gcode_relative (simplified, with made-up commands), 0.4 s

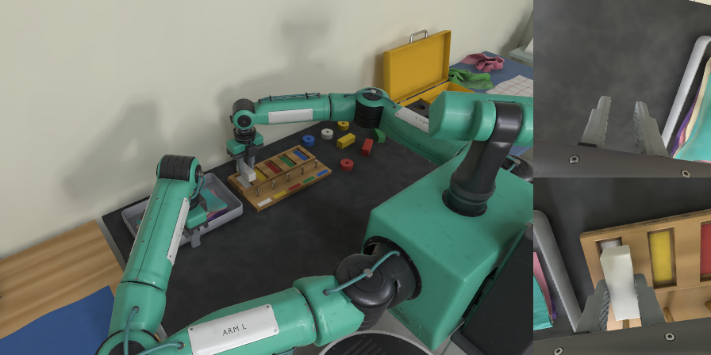R 688 86 924, 0 1 -100, -2 -100 -1, 27. L 459 400 1015, 1 0 -100, 100 0 1, 26. Base. Camera -149 629 1748, 60 -45 -65, -60 -80 0

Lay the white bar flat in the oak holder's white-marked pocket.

T1 G91 G1 X1.9 Y9.4 Z-9.1 A0.0 B0.0 C0.0 S21.6
